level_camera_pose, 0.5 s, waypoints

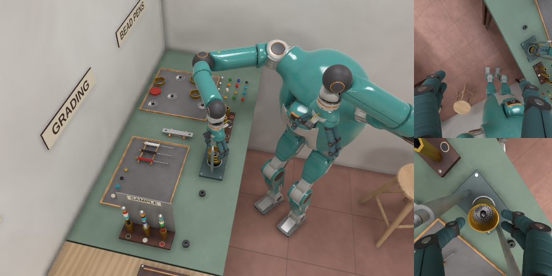R 50 1124 920, 0 100 0, 64 0 -77, 64, tips 0 -41 146, 12 40 147, -12 40 147. L 335 777 679, 0 100 0, -65 0 76, 126, tips 0 75 145, 12 -74 147, -12 -74 147. Base. Camera 1222, 1 75 66, 100 -2 0
R513781480500600500564500423064t500500500i500500500m500500500 L584694420500600500435500576126t500500500i500500500m500500500 B500500500

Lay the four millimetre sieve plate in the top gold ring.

R513777480500600500564500423064
